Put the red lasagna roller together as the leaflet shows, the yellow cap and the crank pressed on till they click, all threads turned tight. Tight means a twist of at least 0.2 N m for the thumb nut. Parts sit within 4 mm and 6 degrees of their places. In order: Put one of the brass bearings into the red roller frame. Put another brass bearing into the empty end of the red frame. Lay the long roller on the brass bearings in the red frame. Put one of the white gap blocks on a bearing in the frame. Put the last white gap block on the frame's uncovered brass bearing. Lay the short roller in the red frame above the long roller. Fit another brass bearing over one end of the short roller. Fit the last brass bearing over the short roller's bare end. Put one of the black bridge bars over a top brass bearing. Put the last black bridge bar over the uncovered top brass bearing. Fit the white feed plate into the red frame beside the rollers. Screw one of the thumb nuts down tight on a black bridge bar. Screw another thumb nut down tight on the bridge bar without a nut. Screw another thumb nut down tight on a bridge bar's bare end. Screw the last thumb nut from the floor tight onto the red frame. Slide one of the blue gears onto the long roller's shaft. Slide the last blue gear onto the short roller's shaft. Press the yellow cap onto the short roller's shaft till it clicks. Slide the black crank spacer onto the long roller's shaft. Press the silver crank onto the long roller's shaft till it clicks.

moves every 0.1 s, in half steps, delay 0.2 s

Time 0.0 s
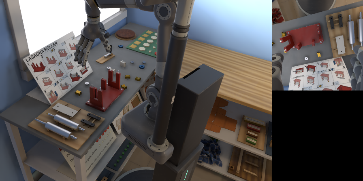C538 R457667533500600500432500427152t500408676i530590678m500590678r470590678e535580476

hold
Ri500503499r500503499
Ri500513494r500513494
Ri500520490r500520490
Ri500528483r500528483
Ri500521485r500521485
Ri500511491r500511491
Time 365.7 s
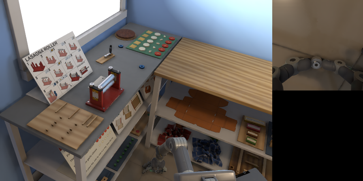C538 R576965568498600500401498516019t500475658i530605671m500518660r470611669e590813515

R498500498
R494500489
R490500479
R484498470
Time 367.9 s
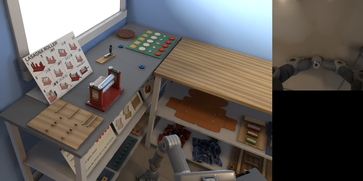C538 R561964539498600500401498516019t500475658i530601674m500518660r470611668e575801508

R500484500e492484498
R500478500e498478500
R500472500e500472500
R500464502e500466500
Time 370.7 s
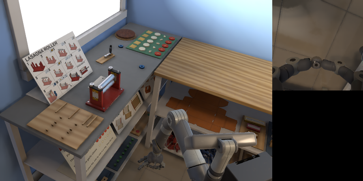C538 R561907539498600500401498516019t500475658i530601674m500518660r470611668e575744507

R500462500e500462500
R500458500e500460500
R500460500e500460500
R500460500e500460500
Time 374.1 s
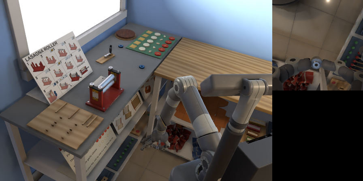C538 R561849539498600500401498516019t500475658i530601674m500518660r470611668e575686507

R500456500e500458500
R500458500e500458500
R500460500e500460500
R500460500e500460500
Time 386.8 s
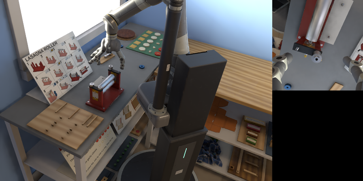C538 R474707576498600500401498516149t500412678i530616664m500585679r470625657e545582533

Ri500506495
R500500502498504500500t500507500i500509492m500492500
R500500502495512497500t500511500m500488500
R499500504489520494500t500511499m500489499
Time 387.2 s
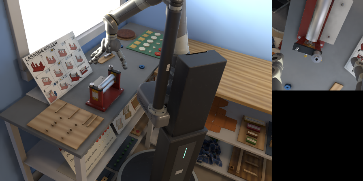C538 R474707576498600500402499517152t500410676i530618663m500588679r470625657e545582533

R501500506486526491500t500509499m500490499
R502500509484532488500t500507499m500489499
R502500509480538488500t500506500m500488500
R502498509477544485500t500506500m500488500
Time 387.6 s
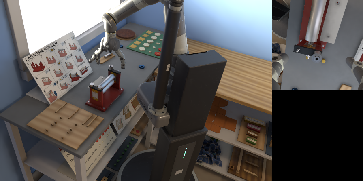C538 R474707577503600491406506533129t500422676i530620661m500574678r470625657e541584538

R504500511473552482500t500507500m500487501
R503500513471556482500t500508499m500488500
R503500513471556482500t500508500m500488500
R506500511471554482500t500509500m500488500
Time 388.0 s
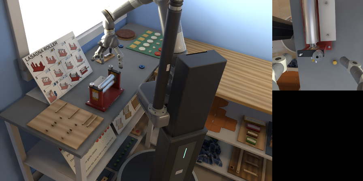C538 R475707578509595471426526562106t500429676i530620661m500559678r470625657e534589548

R506502511471556482500t500509500m500488500
R505502513471556482500t500510500m500488500
R508502512471556484500t500510500m500488500
R506500510471556484500t500510500m500488500
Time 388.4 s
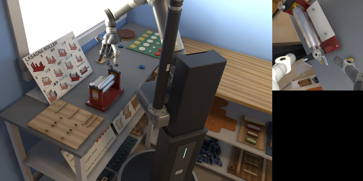C538 R476706581503584445468552579079t500440676i530620661m500543678r470625657e530594558

R508500510471556482500t500509500m500494500
R508502512471556482500t500511500m500495500
R508502510469556481500t500512500m500496500
R509502508468552477500t500512500
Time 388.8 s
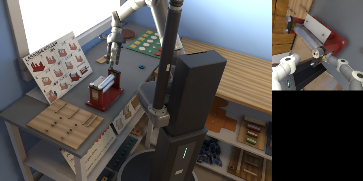C538 R477706583489572432505569572060t500450676i530620661m500533678r470625657e530598565

R506500510469548475500t500512500
R504502509466542470500t500501499m500497499
R504502509459534465500t500503499i500502498m500493498r500496503
R504504509455530464500t500502500i500505495m500499500r500500499
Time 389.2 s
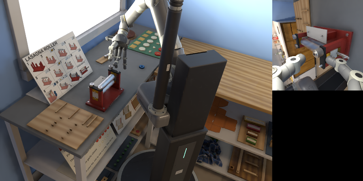C538 R478706585472558424543578544043t500463676i530620661m500529678r470625657e529602571

R504504509455528462500t500505500i500504496m500497500r500499501
R507504508455524460500t500506499i500501499m500496499r500495504
R504504509455522460500t500501500i500506495m500503500r500501499
R502504509454518457500t500503500m500505501
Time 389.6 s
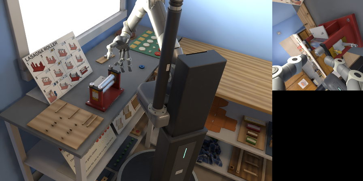C538 R479706586468540414572569505037t500465676i530619662m500525677r470623658e526611581

R503504507454512457500i500507493
R503504505455508460500i500503497
R502506502457508462500i500502498
R500506500464508466500i500503497
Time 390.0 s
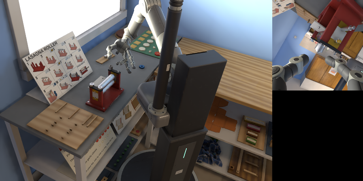C538 R480707588467517407591533473037t500469676i530622660m500529678r470624657e524622589

R501506496471506473500i500504496e515528526
R498508491478504481500i500504496
R498510489484504486500e509514514
R493510484491502492500
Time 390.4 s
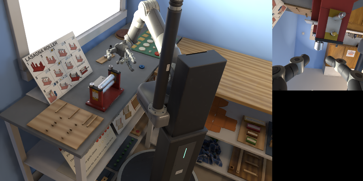C538 R480708588464504407593507465036t500469676i530622660m500529678r470624657e526629595

R492512478
R494512482
R497506493500500500500
hold
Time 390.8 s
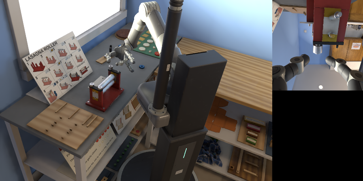C538 R478710584464500407593500464036t500469676i530622660m500529678r470624657e524630595

R502498500
hold
R496502491
R492504480
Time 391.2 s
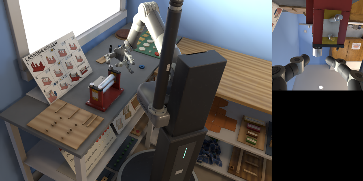C538 R478710584463500407593500463036t500469676i530622660m500529678r470624657e524630595

R489506473
R489506475
R494504482
hold
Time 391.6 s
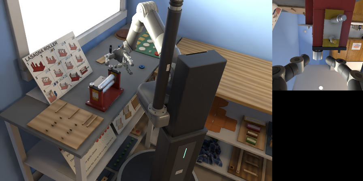C538 R476712579463500407593500463036t500469676i530622660m500529678r470624657e521629593

hold
hold
hold
Rt500503500i500503497m500496500
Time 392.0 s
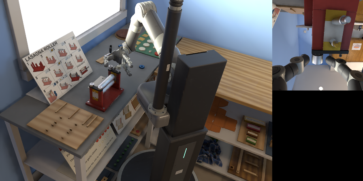C538 R476712578463500407593500463036t500469676i530622660m500529678r470624657e520629592

Rt500504500m500495500
Rt500504500m500495500
Rt500504500m500495500
Rt500504500m500495500
Rt500504500m500495500
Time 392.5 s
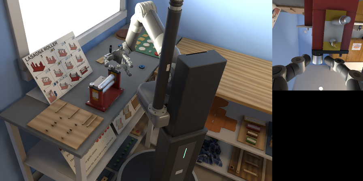C538 R476712578463500407593500463027t500473675i530621661m500524678r470624657e520629592

Rt500504500m500495500
Rt500502499m500496498r500500501
Rt500506498i500501499m500488495r500497503
Rt500511496i500497503m500481492r500493506
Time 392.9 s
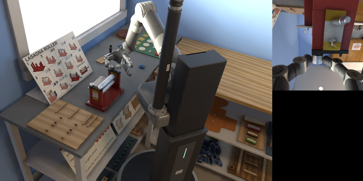C538 R476712578463500407593500463022t500476676i530621661m500521679r470624657e520629592

Rt500512496i500493505m500480492r500493506
Rt500513496i500493506r500492506
Ri500492505r500492506
Ri500492505r500492506
